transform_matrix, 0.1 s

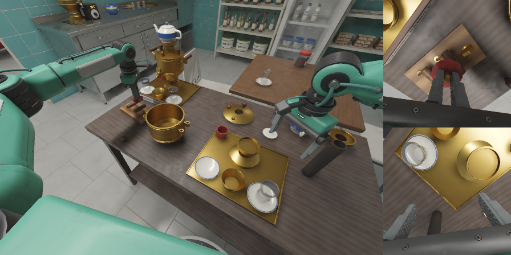R 487 -181 921, 0 -1 -100, 76 65 -1, 102. L 678 452 842, -1 0 -100, -96 -28 1, 12. Base. Head 15 46. Camera 133 22 1277, 67 18 -72, 26 -96 0
right matrix: -0.649 0.761 -0.005 0.487 0.761 0.649 -0.009 -0.181 -0.004 -0.009 -1.000 0.921; gripper: 0.102
left matrix: 0.282 -0.959 -0.011 0.678 -0.959 -0.282 0.003 0.452 -0.006 0.010 -1.000 0.842; gripper: 0.012
base: 0.000 0.000 0.000
head: 0.266 0.800

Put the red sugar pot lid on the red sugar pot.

right matrix: -0.648 0.761 -0.006 0.487 0.761 0.648 -0.011 -0.181 -0.004 -0.012 -1.000 0.920
left matrix: 0.188 -0.982 -0.003 0.712 -0.982 -0.188 0.006 0.400 -0.006 0.002 -1.000 0.841; gripper: 0.000
